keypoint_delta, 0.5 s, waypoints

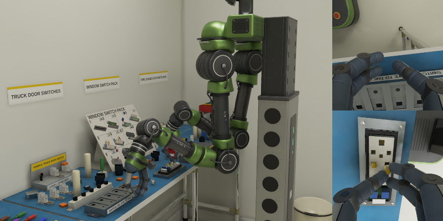R 26 486 1647, 10 99 3, 95 -8 -31, 0, tips 0 -7 145, 12 10 147, -12 4 145. L -113 498 1257, 0 100 0, -65 0 -76, 13, tips 0 15 145, 12 -14 147, -12 -15 147. Base. Camera 545, 0 16 99, 100 1 0

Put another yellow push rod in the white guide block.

R500506499500500500500499500t500504499i500494498m500499500 L500500500502500503497500496t500500500i500500500m500500500 B500500500
